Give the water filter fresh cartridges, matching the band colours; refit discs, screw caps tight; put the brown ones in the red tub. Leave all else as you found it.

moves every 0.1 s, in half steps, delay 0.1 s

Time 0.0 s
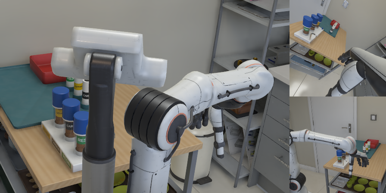C526 R563681553500600500463500593136t521485675i530648677m506649678r482650673l460647646e514605445

hold
R499496498
R499488498e500488500
R500476500e500476500
R500466500e500466500
R500460500e500462500
R500450500e500460500
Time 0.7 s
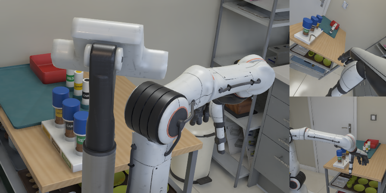C526 R563676553500600500463500593136t521485675i530648677m506649678r482650673l460647646e514600445

R499448498e499460498
R499456498e499460498
R500460500e500460500
R500460500e501460502
R500462500e500460500
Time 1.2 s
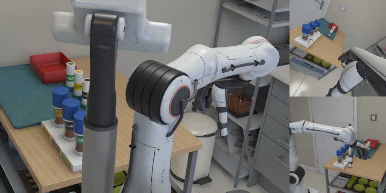C526 R563663553500600500463500593136t521485675i530648677m506649678r482650673l460647646e514589445

R500460500e500460500
R499462498e500460500
R499460498e500460500
R500458500e500460500
R500460500e500460500
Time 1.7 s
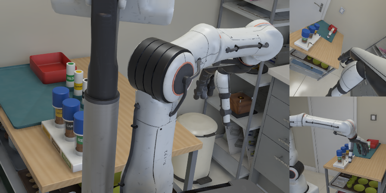C526 R563652553500600500463500593136t521485675i530648677m506649678r482650673l460647646e514578445

R497458500e500460500
R497458500e500460500
R500462500e500460500
R500464500e500460500
R499458498e500460500
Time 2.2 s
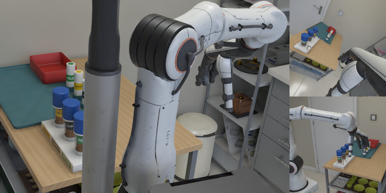C526 R563641553500600500463500593136t521485675i530648677m506649678r482650673l460647646e514567445

R499458498e500460500
R500462500e500460500
R500472500e501460502
R499482498e501470502
R499492498
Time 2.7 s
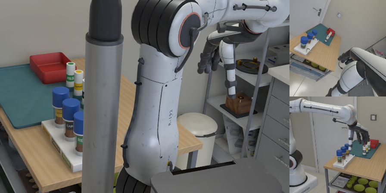C526 R563631553500600500463500593136t521485675i530648677m506649678r482650673l460647646e514556445

hold
hold
hold
hold
hold
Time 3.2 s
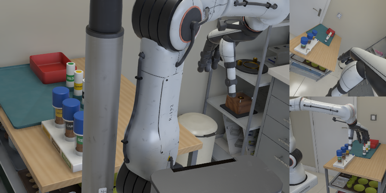C526 R563630553500600500463500593136t521485675i530648677m506649678r482650673l460647646e514554445

B501505497
B502513491
B503522485
B505531480
B507539474
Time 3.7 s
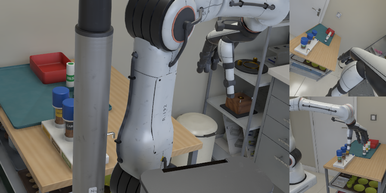C526 R562630551500600500465500594136t521485675i530648677m506649678r482650673l460647646e509554444

B508546469
B509553465
B510558461
B511561459
B512564457
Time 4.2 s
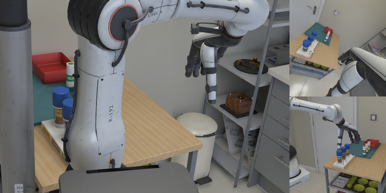C526 R549630540500600500477500597136t521485675i530648677m506649678r482650673l460647646e484554441

B512566456
B512566455
B512565456
B512564457
B511559460
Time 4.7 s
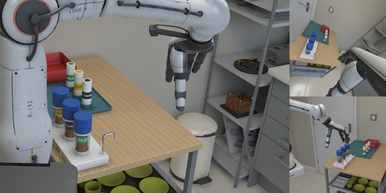C526 R530630528500600500494500600136t521484675i530648677m506649678r482650673l460647646e450554441

B510555463
B508550467
B507543471
B506535476
B504526482
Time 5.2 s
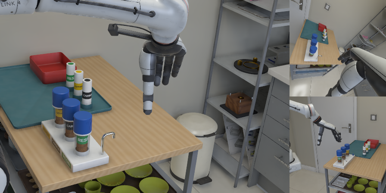C526 R513630521500600500508500600136t521484675i530648677m506649678r482650673l460647646e422554446

B503517488
B501508495
B501504498
B504507495
B508513491
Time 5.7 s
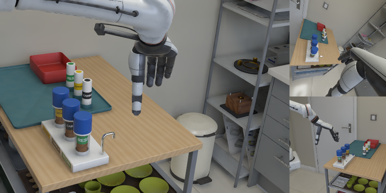C526 R509630519500600500512500599136t521484675i530648677m506649678r482650673l460647646e414554448

B511520486
B514527482
B517533478
B521538474
B524541470
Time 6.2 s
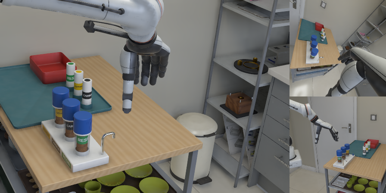C526 R503630522500600500518500598136t521484675i530648677m506649678r482650673l460647646e404554457

B527546466
B529551464
B530554462
B532557460
B533558459
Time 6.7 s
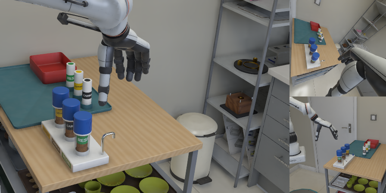C526 R490630528500600500530500595136t521484675i530648677m506649678r482650673l460647646e383554477

B535560457
B535561456
B535562456
B534561457
B534560458
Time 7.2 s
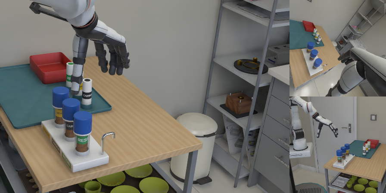C526 R474630539500600500546500589136t521484675i530648677m506649678r482650673l460647646e361554505

B534558459
B532555461
B529552463
B527549465
B525544469
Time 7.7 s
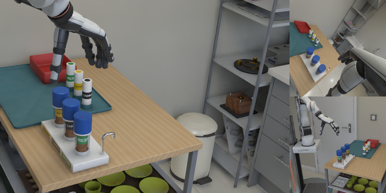C526 R462630551500600500559500581136t521484675i530648677m506649678r482650673l460647646e344554535

B522539473
B519534476
B516529479
B512523484
B509517488
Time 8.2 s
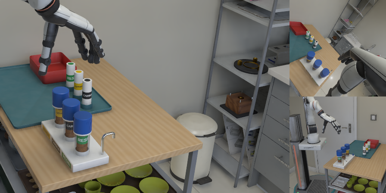C526 R454630561500600500567500574136t521484675i530648677m506649678r482650673l460647646e336554557

B506510492
hold
hold
hold
hold
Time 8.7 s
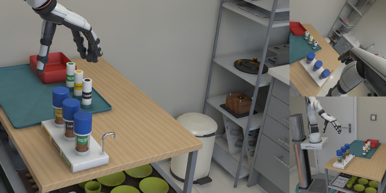C526 R453630562500600500569500573136t521484675i530648677m506649678r482650673l460647646e335554562

hold
hold
Ri501500500r500489502l500498501
Ri502500500m502500500r500447494l502472509
Ri503500500m503500500r502412457l508428497
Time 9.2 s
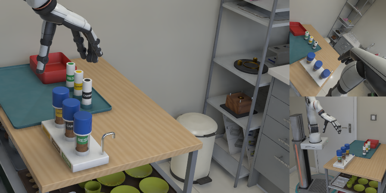C526 R453630562500600500569500573136t521485675i530648677m506649678r482647673l460646646e335554562

Rr504426428l510413459
Rr502465437l506443434
Rr501494469l502481447
Ri501500500r501499493l500501476
Rr501500497l501500497
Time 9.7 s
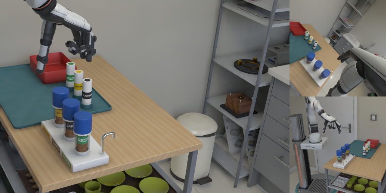C526 R453630562500600500569500573136t521484675i533648677m509649678r485557601l469554593e335554562

R500500500500514500500t500505501i500492501m500494500r500501493l501501496
R500500500500538500500t500511501i500486501m500489500
R498498501500552500500t500512501i500486500m500488500
R497498502499556498500t500513500i500489500m500488500r500500499
R498498501499554498500t500512500i500488500m500488500
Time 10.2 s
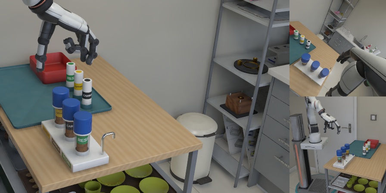C526 R453630562499600500584501554121t522495677i534634678m509639678r486557594l470556585e329554563

R498498501499552498500t500513500i500487500m500488500
R500498500500548497500t500513500i500488500m500488500
R500498500500544497500t500512500i500495500m500488500
R500500500499544498500t500504500i500496500m500495500
R500498500497544500500t500503500m500495500
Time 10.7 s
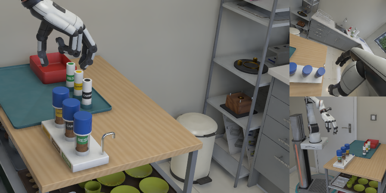C526 R453630562499600501600501509083t522514677i533617678m508620678r486557594l470556585e318556563

R498498501497544500500t500502500i500497500m500499500
R500500500497546500500t500512499i500494500m500494499r500501497l500500497
R501500502499552498500t500501500i500499500m500499500r500501500l501500500
R503500500500558500500i500501500r500500501l500500501
R504506502498566501500
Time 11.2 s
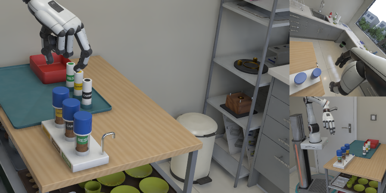C526 R453630562500600501593500464069t522523676i533612678m508614677r486557592l470556583e317556560

R505514503498574501500
R511524507498582501500
R514538512500588503500
R517552515500590503500
R520558515500592503500
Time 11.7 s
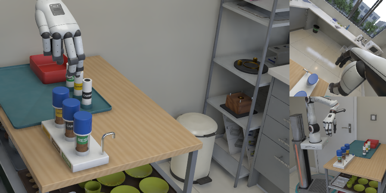C526 R455635564501600501545501411076t521518677i533615678m508615678r486557594l469556585e336554561

R520558515500594503500
R517558515501594504500
R517558515501592504500
R517560515501592502500
R518562513501592502500
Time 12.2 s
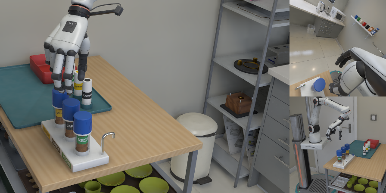C526 R460650568501600500459500409076t521518677i533615678m508615678r486557594l469556585e371562572

R517560515504592502500
R516558513504592502500
R514552512503594500500
R512542508504592499500
R508530507504590499500
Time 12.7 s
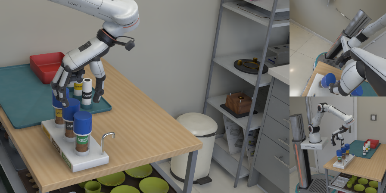C526 R465667572500600498403499475076t521518677i533615678m508615678r486557594l469556585e396578571

R504520505503588498500
R502514503503580498500
R500508503505558496500
R498502501505528496500
hold
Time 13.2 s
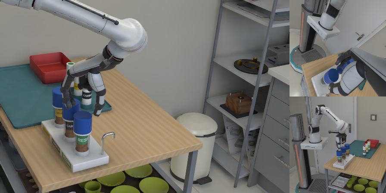C526 R467673573499600498412500548076t522518677i533615678m508615678r486557594l469556585e399580562

hold
hold
hold
hold
R496498498
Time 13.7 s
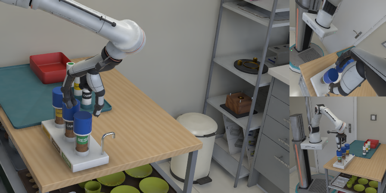C526 R467673574500600500414500551076t522518677i533615678m508615678r486557594l469556585e398579561

hold
hold
R496496501
hold
R497500500t500502500i500498500m500498500
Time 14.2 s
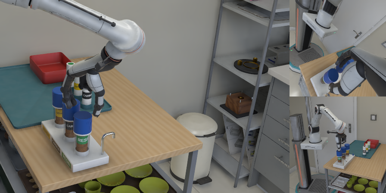C526 R466673574500600500414500551076t522518677i533615678m508615678r486557594l469556585e398579561

R497516500t500503500r500500499
R497532500t501514499i500493500m500493499r500500497l501500498
R497536500t500503500i500497500m500497500r500500499l501500500
R498530501t500511499i500494499m500494499r500500498l501500498
R497518500t499495501i500501500m501501501r500500501l500500501
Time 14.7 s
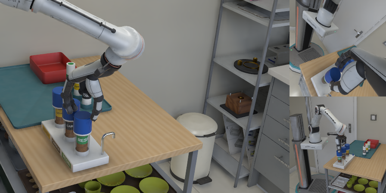C526 R466678574500600500414500551062t522527676i533609678m508610677r486557592l470556584e399580561

Rr500500501
hold
Rt500498500m500501500
Rt500504500i500498500m500497500
Rt500510500i500492500m500491500
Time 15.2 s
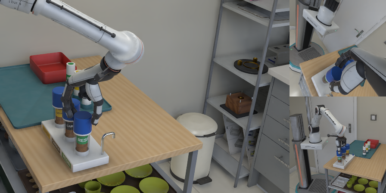C526 R466681574500600500414500551067t521522677i533610678m509611678r486557594l470556585e400581561

Rt500513500i500488500m500487500
Rt500506500i500493500m500493500
R498498501500498500500t501507498i500498499m499497498r500500499l501500499
Rt502522495i499492498m499491496r500500496l501501496
R497498500500494500500t503535490i498486496m499485494
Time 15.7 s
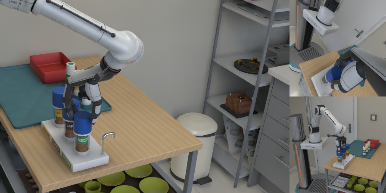C526 R466681574500600500413500550053t521529677i534603678m509603679r486557593l470556584e400581561

R497498500500468500500t502535490i498484496m500484494r500500496l501501496
R497496500500434500500t502536489i498482496m500482494r500500496l501501497
R496496501497410500500t500535490r500500496l501501497
R497496500497400500500t499535490r500501496l500501497
R497496500497398500500t499535490r500501496l500500497
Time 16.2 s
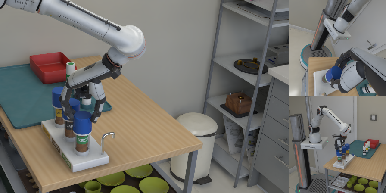C526 R466681574501600501400501508049t524532676i533603678m508602677r486557587l470557578e401583567

R497496500496396501500r500501496l500501497
R497496500494394499500
R497496500496398498500r499501497l500501497
R498496497497398500500
R498496497497398500500
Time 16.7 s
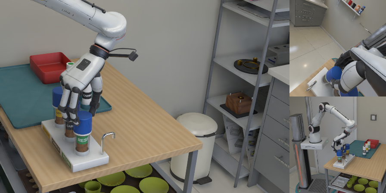C526 R466681574500600501439501421049t522532677i534602678m509602677r486558582l470559574e390574577

R498496497496398498500r500502499l500501499
R498496497498398497500
R499496496499396498500
R499496496499398498500m500483495r499502499
R499496496498402497500
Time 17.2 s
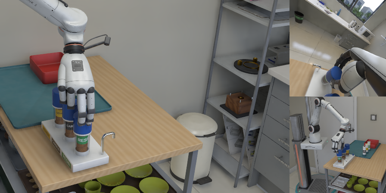C526 R466681574499600501534501406049t521531677i534601677m509602677r486560580l469560572e368561573

R499496496499406496500
R499496496500418497500
R499496496500434497500
R499496496500450497500
R499496496502474496500
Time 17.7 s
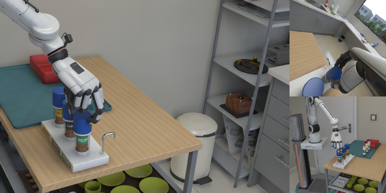C526 R466681574498600499593501462049t522531677i534601678m509602678r485561579l469560572e351555564

hold
hold
Rt500533491i498485497m500485495
Rt500515497i499493499m500493498
Rt500499500i500501500m500500501
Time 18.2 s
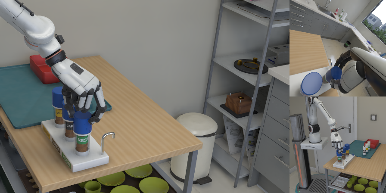C526 R465681574500600500597500474049t522531677i534602678m509602678r485561579l469560572e350555563

R502498496500504500500t500499500m500501500
Rt500499500i500502500m500502500
R500498500502508499500t500499500i500502500m500502499
R500498500502530499500t500498500i500504500m500504500
R500498500500556500500t499493500i500507500m500506500r500498506l501497504
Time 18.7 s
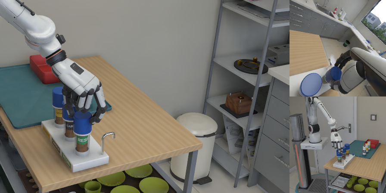C526 R466680574500600500596500471056t522527677i534604678m509604678r485561579l469560572e350555564

R501498502500578500500i499504500r500498505l502495505
R501498502500590500500t499496500r500497509l501498505
R500500503500596500500t500500499r500499506l500499503
R500500503498598501500t500501500r500500505l500500503
R498500501500600503500t500501500i500501500r500500503l500501504
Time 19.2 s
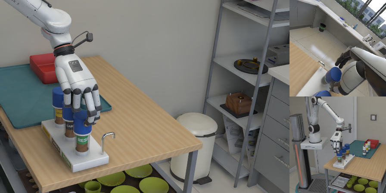C526 R466680574501600501551500414067t521521677i533610678m509610678r486558588l469556578e362558570

R498502501501604504500r500500503l501501504
R498504501501604504500r500500503l501500502
R498502501502604503500r500499502l501500502
R498502501501604502500r500499502l500499502
R497502500501602502500
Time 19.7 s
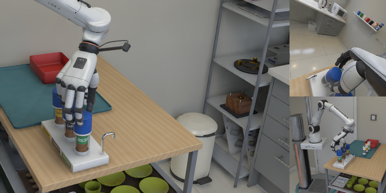C526 R466680574501600500457500410067t521522677i533610678m509610678r486558593l470556583e386571577

R499504498504604502500l501499501
R499502498506604501500
R499502498503604500500
R497500500503604500500
R498500497504598499500
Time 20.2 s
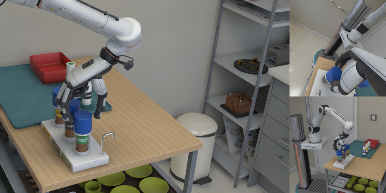C526 R466680574500600498401500487067t521522677i533610678m509610678r486557594l470555584e401582571

R498498497506590498500
R497496500506562498500
R497496500504526499500
hold
hold
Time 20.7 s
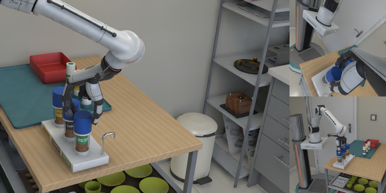C526 R466681574499600499414500551067t521522677i533610678m509610678r486557594l470555584e400581562

R497498500502498499500t500504500i500497500m500496500
Rt500510500i500491500m500490500
Rt500512500i500488500m500488500
R498498501500492500500t500504499i500499500m500498499r500500499
R498498501500462500500t501513497i500496499m500495497r500501497l500500498
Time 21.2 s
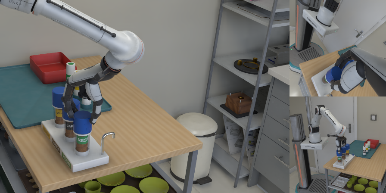C526 R466681574500600500414500551053t521529677i533603678m509604679r486557594l470555584e400581561

R497498500499430498500t502527493i499490497m500489495r500500496l501500496
R497498502499410498500t502533491i498485497m500484495r500500496
R497496502498400501500r500500496l501501496
R497496502498396501500t502534491i498483497m499482495r500500496l501501496
R497496502497396500500r500501496
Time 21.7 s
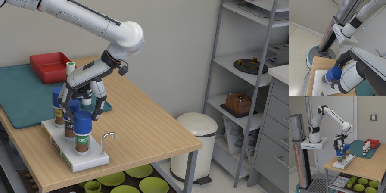C526 R466681574500600502401501487050t522532676i533603677m509603677r486557589l470556580e401582570

R496496501496396498500r500501496l500501497
R496496501497398500500r500501496l500501497
R496496501497394500500
R496496501496394498500r500501496l500501497
R494496499496398498500
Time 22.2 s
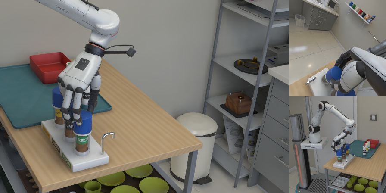C526 R466680574499600502458501409050t522531676i533602678m508602677r486558583l470557575e386571577

R496496498497396500500
R496496498499396498500t501535490r499502499l500501499
R495496497499396498500
R495496497499402498500
R495496497499408498500r500502499
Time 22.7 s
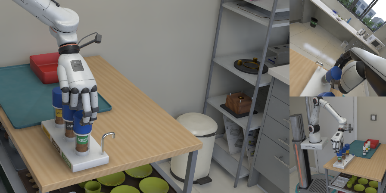C526 R466680574498600500554501416050t522531676i533602678m508602677r486560580l469559572e363558570

R496496495500420497500
R496496495500432497500
R496498495500450497500
R496498495500476497500
R496498495502494499500
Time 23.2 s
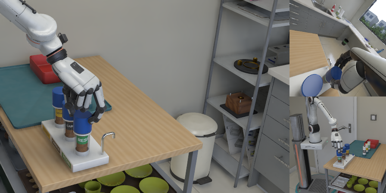C526 R465680574499600499596501471050t522531676i534602678m508602678r486561579l469559572e350555564

hold
hold
hold
Rt500519496i499491498m500490497
R498498497500502500500t500502500i500499500m500499500
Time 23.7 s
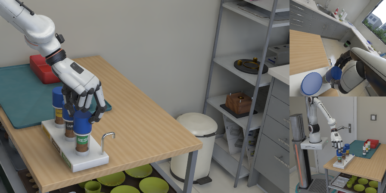C526 R465680574499600500596501474050t522532676i534602678m508603678r486561579l469559572e349555563

Rt500499500i500501500m500501500
R498498497500508500500t500499500i500501500m500501500
R498498497500532500500t500499500i500502500m500502500
R499498498500556500500t499498500i499502500m500503500
R501498502500576500500t499493500i499506500m500506500r500499502l500499502
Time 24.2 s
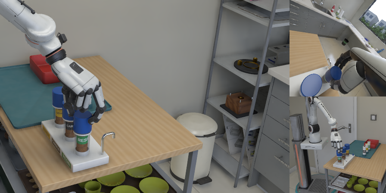C526 R465680573499600500593501463055t523529676i534605678m508604678r486561579l469559572e350555564

R501498502500590500500t499492500i499506500r500497508l501497508
R500500503500594500500t499495500i500503500m501503500r500498506l501498505
R500500503498598501500t500499500r500498509l501497505
R501500502500600503500t500501500r500498507l501498504
R501502502500604503500l501498504
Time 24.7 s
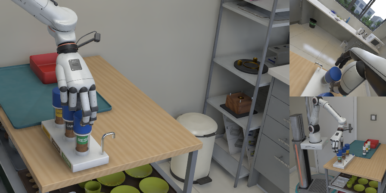C526 R465679573501600501535500406068t521522677i533611678m509610678r486559587l469556578e366560572

R498504501501604504500
R498504501502604503500r500500502l500500502
R500502500502604503500l500501502
R499502498502604503500
R499502498503602500500
